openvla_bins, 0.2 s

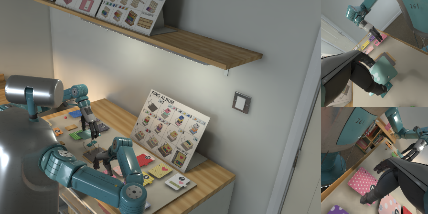R -260 298 1505, -9 89 44, -72 -36 59, 88, tips 15 -5 124, 21 98 125, 4 99 125. L -369 134 1707, -8 90 44, -70 -36 62, 73, tips 15 -3 124, 21 -91 125, 4 -91 125. Base. Camera 1005, 8 -89 -44

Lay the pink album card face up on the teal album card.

128 128 128 128 128 128 234 128 128 128 128 128 128 128 128 128 148 144 109 128 128 128 155 128 128 128 128 128 128 128 128 128 128 128 128
